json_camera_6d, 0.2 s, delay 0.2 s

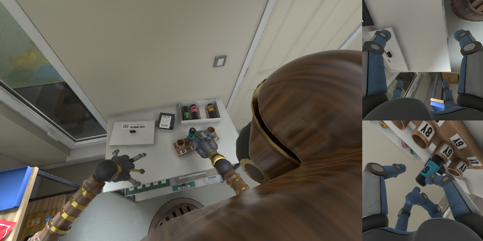R 106 105 983, -39 -47 80, -92 25 -30, 24, tips 0 -69 179, 22 0 179, 0 -26 114, -23 0 179. L -300 262 848, -6 25 97, 61 77 -17, 195, tips 0 110 179, 110 0 179, 0 -110 179, -110 0 179. Base. Camera 1051, 0 -56 -83
{"right": {"position": [0.106, 0.105, 0.983], "rotation": [0.053, 0.850, 0.524, -0.921, 0.245, -0.304], "gripper": 0.024, "thumb": [0.000, -0.069, 0.179], "index": [0.022, 0.000, 0.179], "middle": [0.000, -0.026, 0.114], "ring": [-0.023, 0.000, 0.179]}, "left": {"position": [-0.300, 0.262, 0.848], "rotation": [0.790, -0.580, 0.199, 0.610, 0.774, -0.169], "gripper": 0.195, "thumb": [0.000, 0.110, 0.179], "index": [0.110, 0.000, 0.179], "middle": [0.000, -0.110, 0.179], "ring": [-0.110, 0.000, 0.179]}, "base": [0.000, 0.000, 0.000]}

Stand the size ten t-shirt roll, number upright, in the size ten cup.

{"right": {"position": [0.121, 0.045, 1.023], "rotation": [0.102, 0.953, 0.286, -0.973, 0.155, -0.169], "gripper": 0.024, "thumb": [0.000, -0.069, 0.179], "index": [0.023, 0.000, 0.178], "middle": [0.000, -0.026, 0.114], "ring": [-0.022, 0.000, 0.179]}, "left": {"position": [-0.300, 0.262, 0.849], "rotation": [0.790, -0.580, 0.199, 0.611, 0.774, -0.169], "gripper": 0.195, "thumb": [0.000, 0.110, 0.179], "index": [0.110, 0.000, 0.179], "middle": [0.000, -0.110, 0.179], "ring": [-0.110, 0.000, 0.179]}, "base": [0.000, 0.000, 0.000]}
